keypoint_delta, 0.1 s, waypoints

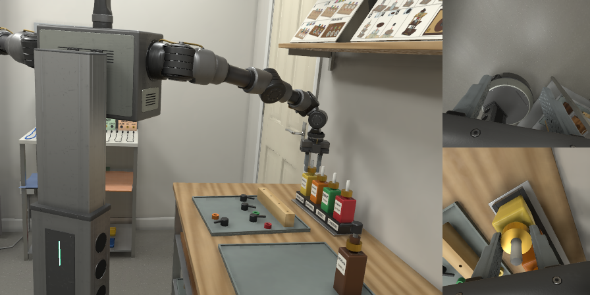R 406 443 1656, 0 100 0, 100 0 -3, 37. L -739 363 1880, 0 100 0, 89 0 47, 68. Base. Camera 598, 2 22 97, 100 -7 0

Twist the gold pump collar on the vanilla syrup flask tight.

R499500501518501523484501476 L499501501501500500501500499 B500500500
